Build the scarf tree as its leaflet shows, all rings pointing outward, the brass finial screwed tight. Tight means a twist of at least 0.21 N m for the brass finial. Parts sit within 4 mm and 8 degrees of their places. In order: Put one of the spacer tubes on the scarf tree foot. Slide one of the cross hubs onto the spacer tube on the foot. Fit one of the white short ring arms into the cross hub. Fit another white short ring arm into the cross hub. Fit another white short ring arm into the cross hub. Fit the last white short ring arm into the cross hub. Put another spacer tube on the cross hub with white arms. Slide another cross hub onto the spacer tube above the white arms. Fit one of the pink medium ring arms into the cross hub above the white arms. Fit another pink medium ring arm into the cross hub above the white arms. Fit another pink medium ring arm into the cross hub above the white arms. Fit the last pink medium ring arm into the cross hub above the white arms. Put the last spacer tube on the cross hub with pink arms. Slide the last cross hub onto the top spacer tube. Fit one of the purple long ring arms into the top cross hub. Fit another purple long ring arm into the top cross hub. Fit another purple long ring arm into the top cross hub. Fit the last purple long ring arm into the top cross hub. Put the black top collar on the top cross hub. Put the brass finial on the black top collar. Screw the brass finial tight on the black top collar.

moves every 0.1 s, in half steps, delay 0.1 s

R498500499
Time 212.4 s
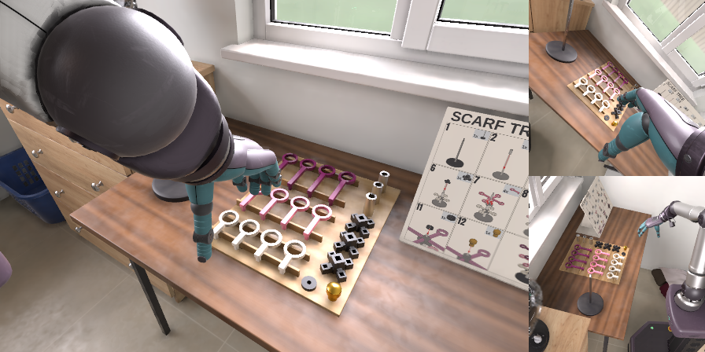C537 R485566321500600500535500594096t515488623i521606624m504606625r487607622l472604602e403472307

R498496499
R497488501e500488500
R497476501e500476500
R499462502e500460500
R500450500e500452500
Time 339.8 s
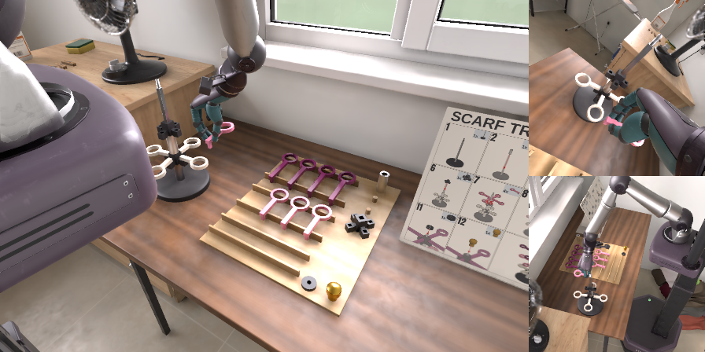C537 R459596424500600498414501551007t515534624i523556625m507558625r490543556l478542551e476463381

R407428562497488501500
R426456552496490503500
R450492523
R470514500499496502500
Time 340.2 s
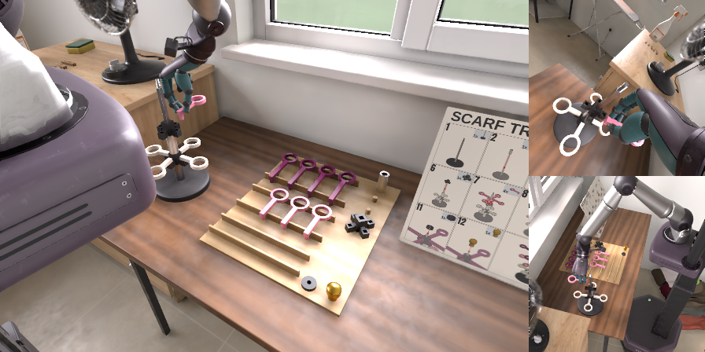C537 R443583435500600497411502546007t515534624i523556625m507558625r490543556l478542551e462456382

R486518488
R494510490
R498502495
hold
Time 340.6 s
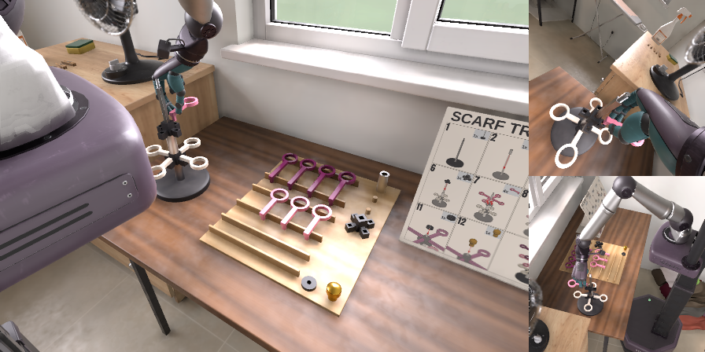C537 R439586436500600496410501544007t515534624i523556625m507558625r490543556l478542551e460458384

hold
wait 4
R501500498502506501500
R502500496504512502500
R504502497504516505500
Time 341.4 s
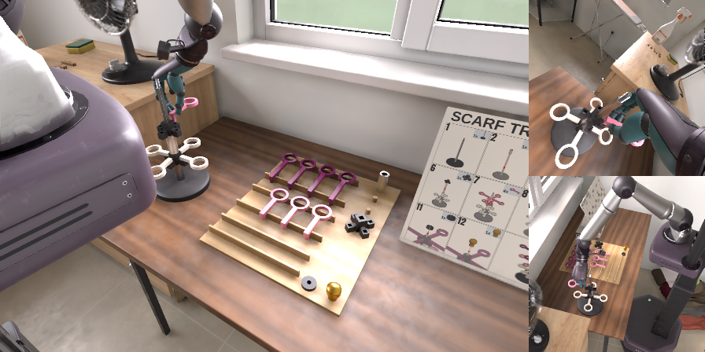C537 R439586436499600496411501545007t515534624i523556625m507558625r490543556l478542551e460458384

R504502497504514505500
R502502496505510503500
R500502496
R499502497
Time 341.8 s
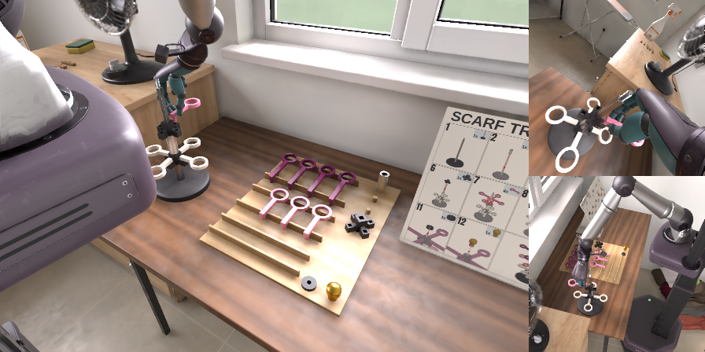C537 R439587436497600499414498552007t515534624i523556625m507558625r490543556l478542551e464458383

R501502498
R501508498
R501512498
R499516497500498500500
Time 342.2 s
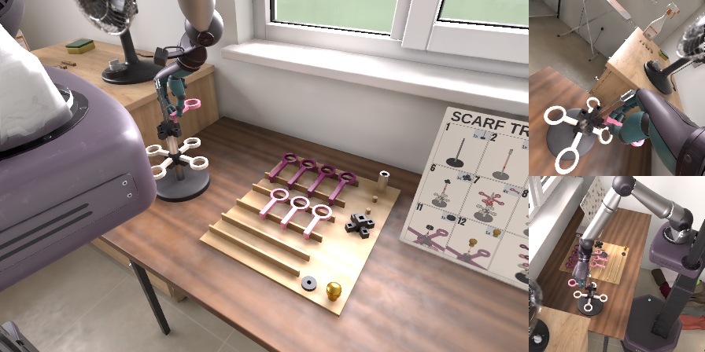C537 R439587436497600500415498552007t515534624i523556625m507558625r490543556l478542551e465459383

R499516497
R499516497
R499514497500498500500
hold
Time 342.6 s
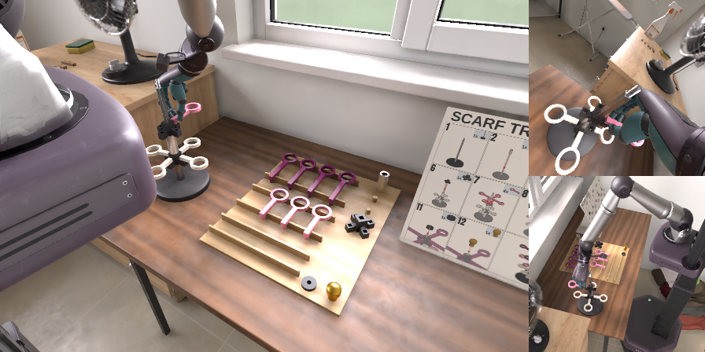C537 R439590436497600500414498552007t515534624i523556625m507558625r490543556l478542551e465461384

hold
hold
Rt501510497i499494498m499495498
R499496497t500503499i500498499m500498499
Rt500499500i500501500m500501500
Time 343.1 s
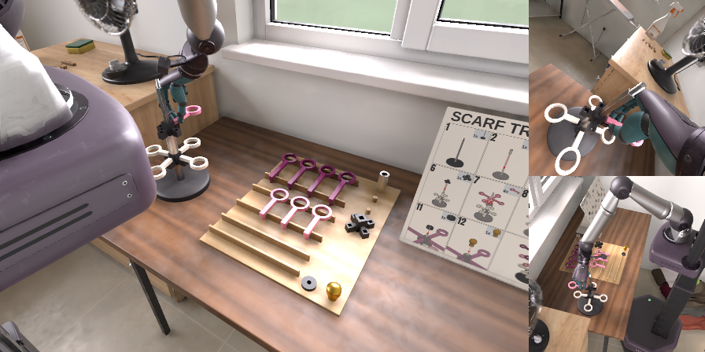C537 R439591436497600499414498551007t515534624i524556625m506558625r490543556l478542551e465462385

Rt500497500i500503500m500503500
R499496497t500495500i500505500m500505500
R501492498t500494500i500509500m500507500r500500503l500499504
R504474502t500497500i500507500m500505500r500499504l500499503
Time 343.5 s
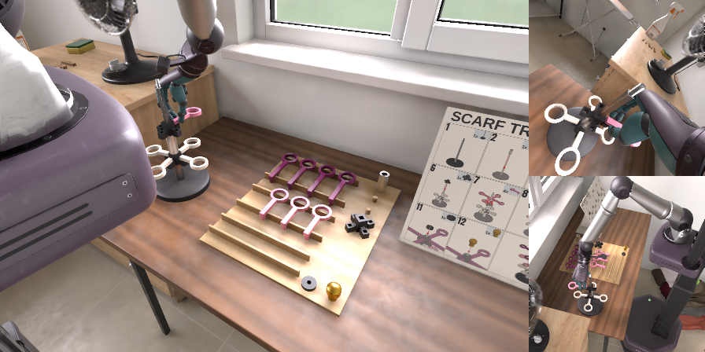C537 R439591436497600499414498551015t515530624i524560625m506561625r490543556l478542551e465462385

R510458503500498500500r500498507l501498506
R538464488500496500500i500501500l500499503
R568486465501494498500r500500503l500500503e535488480
R601526435r500500502l500500502
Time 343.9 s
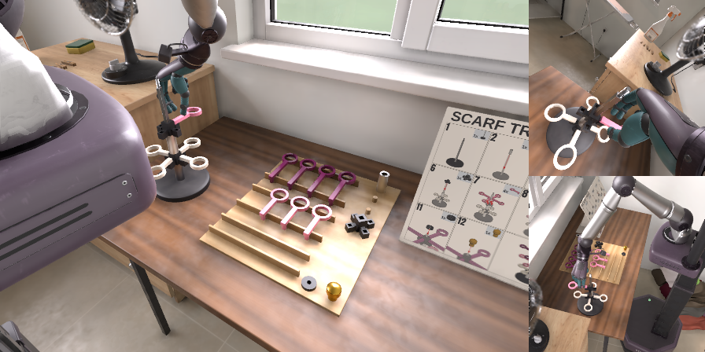C537 R442586436497600500413498550022t515528624i524566625m506565625r490541563l478540556e464458383

R616556416500498496500r500500502
R623572406499504497500r500499503
R623576402499510497500r500500502l501500501
R623570397498514499500r500499501e600546468
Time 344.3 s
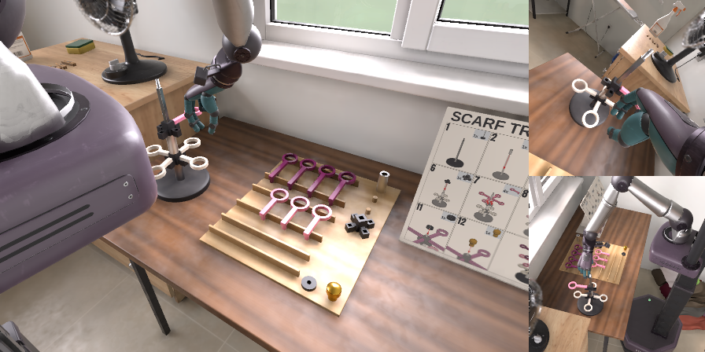C537 R461595422499600499413499550022t515528624i524566625m506565625r490540566l478540558e476461380

R621568387496512498500e599546461
R616564380l500499501
R608562378497502501500
R590570391497498501500
